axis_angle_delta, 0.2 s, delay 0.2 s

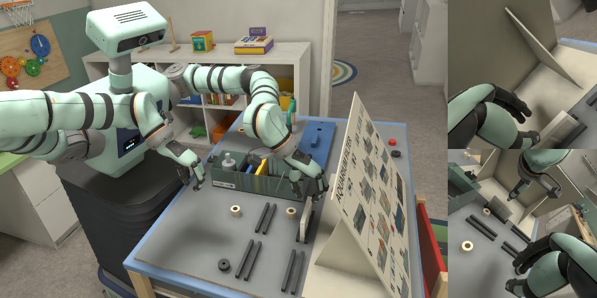R 460 -133 920, 0 0 -100, 100 0 0, 17, tips 12 24 105, 20 54 105, 5 55 106. L 691 -11 874, 0 0 -100, -98 -19 -1, 21, tips 13 -23 104, 20 -56 106, 5 -56 105. Base. Camera 886 -554 1364, -52 68 -52, 83 55 -11

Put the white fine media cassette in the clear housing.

right position: 0.0 0.0 0.0; rotation: -0.37 0.63 0.69 0.2; gripper: 1.7; thumb: 0.0 0.1 0.0; middle: 0.0 -0.1 0.0
left position: -0.1 0.0 -3.5; rotation: -0.37 0.93 0.00 0.7; gripper: 2.1; thumb: 0.0 0.0 0.0; index: 0.0 0.0 0.0; middle: 0.0 0.0 0.0
base: 0.0 0.0 0.0
